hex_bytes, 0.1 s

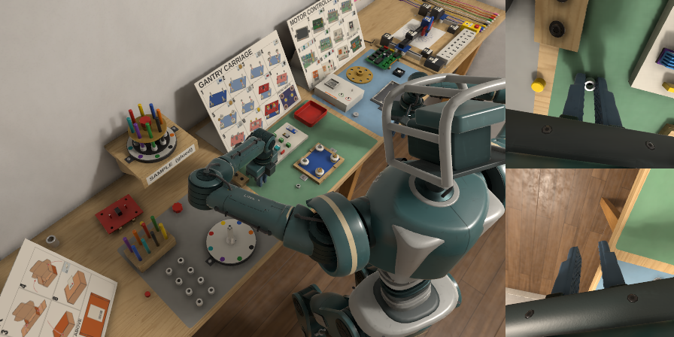R 495 977 930, 0 100 0, -97 0 22, 23. L 26 1084 806, -1 100 0, 64 0 77, 13. Base. Camera 1946, 0 78 62, 100 0 0

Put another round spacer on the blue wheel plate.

800800800800800800CA18067FD7D3800800800FFF800800800
